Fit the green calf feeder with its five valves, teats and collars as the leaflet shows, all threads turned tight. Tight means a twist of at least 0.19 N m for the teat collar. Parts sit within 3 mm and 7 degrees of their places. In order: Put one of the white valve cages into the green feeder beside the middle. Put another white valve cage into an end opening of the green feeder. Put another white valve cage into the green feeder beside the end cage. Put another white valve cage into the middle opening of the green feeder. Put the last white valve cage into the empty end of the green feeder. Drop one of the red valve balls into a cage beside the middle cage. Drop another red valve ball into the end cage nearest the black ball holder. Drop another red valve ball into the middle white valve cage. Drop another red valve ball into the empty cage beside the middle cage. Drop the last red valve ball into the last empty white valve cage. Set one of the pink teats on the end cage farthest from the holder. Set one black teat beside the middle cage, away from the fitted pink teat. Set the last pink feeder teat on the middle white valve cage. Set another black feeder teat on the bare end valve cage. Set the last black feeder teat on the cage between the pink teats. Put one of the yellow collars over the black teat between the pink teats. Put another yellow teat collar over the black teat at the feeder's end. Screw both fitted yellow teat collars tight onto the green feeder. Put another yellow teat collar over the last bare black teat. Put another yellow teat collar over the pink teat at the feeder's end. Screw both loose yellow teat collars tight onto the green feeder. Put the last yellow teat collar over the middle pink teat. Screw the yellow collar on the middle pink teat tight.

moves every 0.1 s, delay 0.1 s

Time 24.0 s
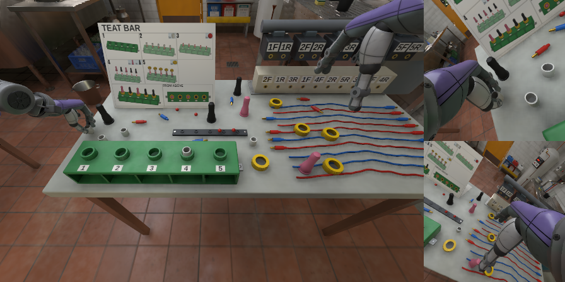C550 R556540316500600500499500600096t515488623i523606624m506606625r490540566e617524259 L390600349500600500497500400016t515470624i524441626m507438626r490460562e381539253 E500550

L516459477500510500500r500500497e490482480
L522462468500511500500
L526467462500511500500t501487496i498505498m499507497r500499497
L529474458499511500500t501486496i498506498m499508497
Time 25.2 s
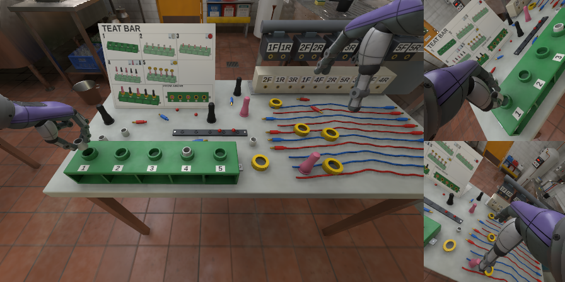C550 R556540316500600500499500600096t515488623i523606624m506606625r490540566e617524259 L415579314499600501462500408015t515470624i524441626m506438626r490457556e374527225 E500550

L500500500m500506498
L500500500i499504499
L500501500
L500507500
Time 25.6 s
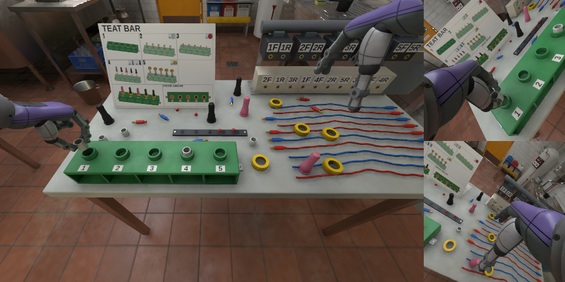C550 R556540316500600500499500600096t515488623i523606624m506606625r490540566e617524259 L415579314500600500462500408016t515470624i524441625m506438626r489457555e374527225 E500550

L501513499
L501515499
L501512500
L501511500
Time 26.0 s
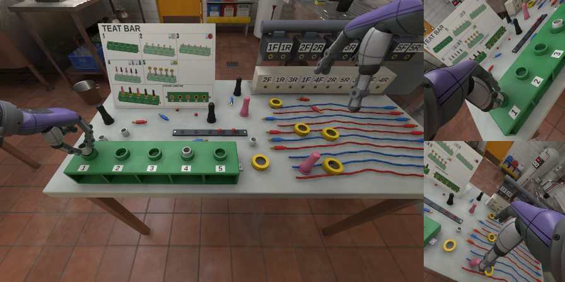C550 R556540316500600500499500600096t515488623i523606624m506606625r490540566e617524259 L416584314500600500461500408016t515470624i524441626m506438626r489457555e374528225 E500550

L500510500
L500506500
hold
Lt500488497
